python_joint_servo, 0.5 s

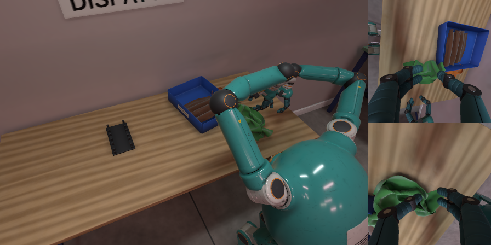R joints 104 94 -64 121 111 -90 -141, 413 -277 125, -1 9 -100, -97 -25 -2, 30, tips 0 -24 145, 12 23 146, -12 23 147. L joints 152 41 -80 102 -71 91 96, 406 -47 278, 37 1 -93, 93 2 37, 29, tips 0 24 145, 12 -22 147, -12 -22 147. Torso joints 409. Base. Camera -80 674 977, 57 -39 -72, -55 -84 1
right.servo_j([1.808, 1.640, -1.112, 2.107, 1.937, -1.564, -2.465])
right.gripper.move(0.030)
right.move_thumb(0.000, -0.024, 0.145)
right.move_index(0.012, 0.023, 0.146)
right.move_middle(-0.012, 0.023, 0.147)
left.servo_j([2.648, 0.716, -1.390, 1.783, -1.234, 1.595, 1.667])
left.gripper.move(0.029)
left.move_thumb(0.000, 0.024, 0.145)
left.move_index(0.012, -0.022, 0.147)
left.move_middle(-0.012, -0.022, 0.147)
torso.move(0.409)
base.move(0.000, 0.000, 0.000)

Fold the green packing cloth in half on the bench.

right.servo_j([1.789, 1.561, -1.124, 2.236, 1.855, -1.543, -2.387])
right.move_index(0.012, 0.022, 0.146)
right.move_middle(-0.012, 0.022, 0.146)
left.servo_j([2.535, 0.696, -1.406, 1.827, -1.205, 1.533, 1.697])
left.move_index(0.012, -0.022, 0.146)
